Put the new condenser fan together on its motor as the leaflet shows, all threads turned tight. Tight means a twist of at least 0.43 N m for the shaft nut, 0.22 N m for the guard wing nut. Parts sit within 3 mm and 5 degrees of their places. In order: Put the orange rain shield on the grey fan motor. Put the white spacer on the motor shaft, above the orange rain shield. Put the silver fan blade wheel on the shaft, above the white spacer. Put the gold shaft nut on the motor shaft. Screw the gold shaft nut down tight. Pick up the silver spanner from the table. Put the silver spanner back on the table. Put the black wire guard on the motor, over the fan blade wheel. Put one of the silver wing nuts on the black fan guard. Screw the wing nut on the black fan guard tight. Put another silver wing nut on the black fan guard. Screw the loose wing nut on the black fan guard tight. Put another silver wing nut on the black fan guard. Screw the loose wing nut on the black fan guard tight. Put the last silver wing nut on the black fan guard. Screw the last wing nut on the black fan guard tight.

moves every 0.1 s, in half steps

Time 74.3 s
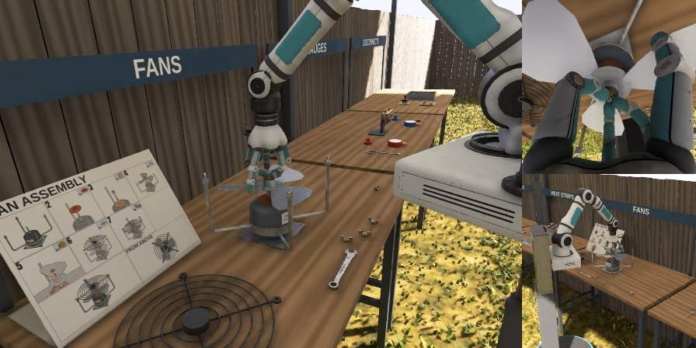C520 R498587479500600499597500475010t500486632i589471645m508511632r493510631l411471645e568459444

R502498501502500501500m501502500r499502500
Rt500496500i502500499m502503500r498503500l498500499
R502498499500500500500t500496500
Rt500497500i506498497l493498497
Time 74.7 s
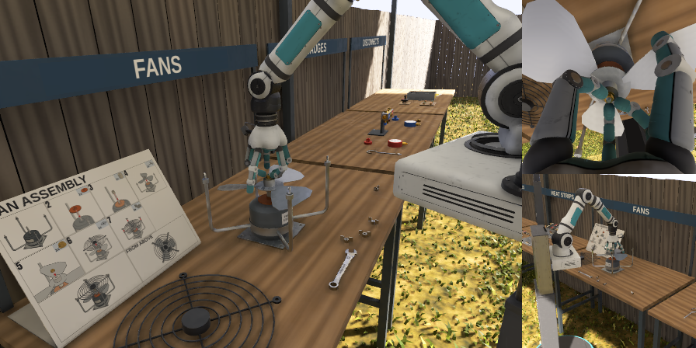C520 R498587479500600500597500475017t500483632i590471644m510513632r491513631l410471645e568459444

R502498501500480500500i511496493m501502500r498502501l486495492
R502496501500438500500i517494489m501501500l485495491
R502496499500406500500i515495490m501501501r499501501l488496492
R502498499500394500500t500500501i509497494m500501501l491497493
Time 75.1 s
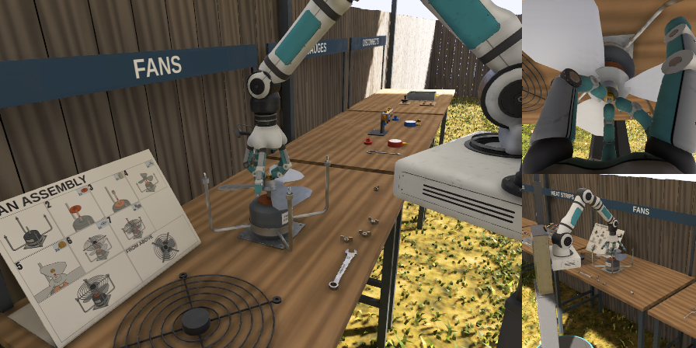C520 R498587479501600500599499513020t500482632i605466635m511514632r490514632l395466636e568459444

R504498499499392502500i506498495
R504498499499392502500i504499496
R504498501500394500500i504499497l496499496
R502498501500394500500
